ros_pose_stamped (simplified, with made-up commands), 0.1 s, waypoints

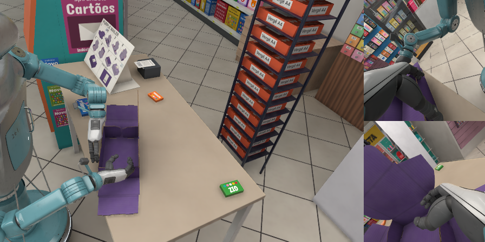R 532 -89 94, 22 96 -17, 95 -25 -18, 34, tips 15 22 124, 21 71 125, 4 73 126. L 421 -16 72, 0 -1 -100, -5 100 -1, 96, tips 15 11 123, 21 -105 124, 5 -105 125. Base. Camera 567 -792 897, 19 74 -64, 98 -13 13
right_pose: {position: {x: 0.5320, y: -0.0892, z: 0.0937}, orientation: {x: -0.640, y: -0.417, z: -0.465, w: 0.447}}
right_gripper: {position: 0.0344}
right_thumb: {thumb_x: 0.0151, thumb_y: 0.0224, thumb_z: 0.1241}
right_index: {index_x: 0.0210, index_y: 0.0708, index_z: 0.1255}
right_middle: {middle_x: 0.0040, middle_y: 0.0727, middle_z: 0.1261}
left_pose: {position: {x: 0.4214, y: -0.0156, z: 0.0720}, orientation: {x: -0.027, y: 1.000, z: -0.004, w: 0.001}}
left_gripper: {position: 0.0960}
left_thumb: {thumb_x: 0.0153, thumb_y: 0.0111, thumb_z: 0.1234}
left_index: {index_x: 0.0212, index_y: -0.1050, index_z: 0.1243}
left_middle: {middle_x: 0.0048, middle_y: -0.1055, middle_z: 0.1253}
base: {forward: 0.0000, left: 0.0000, turn_left: 0.000}

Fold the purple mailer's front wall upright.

right_pose: {position: {x: 0.5295, y: -0.0880, z: 0.0684}, orientation: {x: -0.584, y: -0.496, z: -0.537, w: 0.354}}
right_gripper: {position: 0.0378}
right_thumb: {thumb_x: 0.0152, thumb_y: 0.0213, thumb_z: 0.1245}
right_index: {index_x: 0.0210, index_y: 0.0710, index_z: 0.1255}
right_middle: {middle_x: -0.0019, middle_y: 0.0802, middle_z: 0.1272}
left_pose: {position: {x: 0.4237, y: -0.0152, z: 0.0701}, orientation: {x: -0.035, y: 0.999, z: -0.003, w: 0.001}}
left_thumb: {thumb_x: 0.0154, thumb_y: 0.0112, thumb_z: 0.1236}
left_index: {index_x: 0.0211, index_y: -0.1048, index_z: 0.1243}
left_middle: {middle_x: 0.0025, middle_y: -0.1055, middle_z: 0.1253}
base: {forward: 0.0001, left: 0.0006, turn_left: 0.000}
